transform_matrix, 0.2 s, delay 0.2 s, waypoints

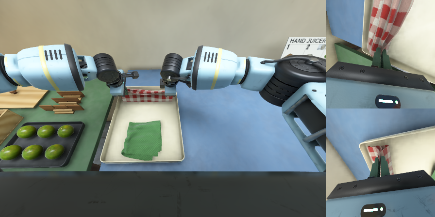R 598 -31 81, 37 0 -93, -93 0 -37, 5. L 597 198 82, 37 1 -93, -93 -2 -37, 4. Base. Head 0 54. Camera 190 0 495, 59 0 -81, 0 -100 0
right matrix: 0.004 -0.929 0.370 0.598 -1.000 -0.005 -0.002 -0.031 0.004 -0.370 -0.929 0.081; gripper: 0.005
left matrix: 0.026 -0.928 0.371 0.597 -1.000 -0.025 0.008 0.198 0.002 -0.371 -0.929 0.082; gripper: 0.004
base: 0.000 0.000 0.000
head: 0.001 0.942

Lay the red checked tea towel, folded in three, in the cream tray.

right matrix: 0.006 -0.944 0.330 0.547 -1.000 -0.008 -0.004 -0.032 0.007 -0.330 -0.944 0.047; gripper: 0.000
left matrix: 0.019 -0.943 0.332 0.546 -1.000 -0.016 0.010 0.198 -0.004 -0.332 -0.943 0.047; gripper: 0.006
head: -0.001 0.941
